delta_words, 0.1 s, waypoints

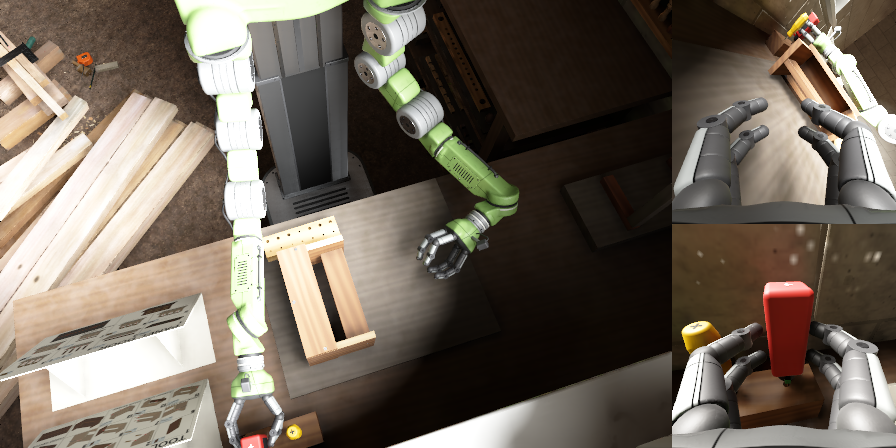R -195 1225 -1, 12 16 -98, -99 -1 -13, 49, tips 19 -31 146, 18 34 147, -18 34 147, -18 -30 145. L 216 1290 417, -74 23 -63, -58 -69 43, 36, tips 19 26 147, 18 -26 147, -18 -26 146, -18 26 147. Base. Camera 2208, -2 92 38, 100 2 0

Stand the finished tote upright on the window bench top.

R left 6 up 1 away 44 open 6t500496500i500503499m500501499r500494500 L left 47 up 3 near 16 tipnear 31 cw 16 tipright 22 close 1t500500500i500500500m500500500r500500500 B500500500
